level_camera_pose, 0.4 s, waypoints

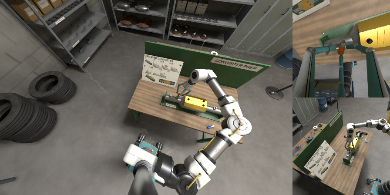R 305 811 443, -17 98 1, 43 8 -90, 38, tips 0 -26 200, 22 13 199, -22 13 200. Base. Camera 990, 0 89 46, 100 1 0
R576703361483598501543508410038t500500500i500500500m500500500 B500500500

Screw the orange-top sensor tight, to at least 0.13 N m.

R576702361498600500544501410038t500501500
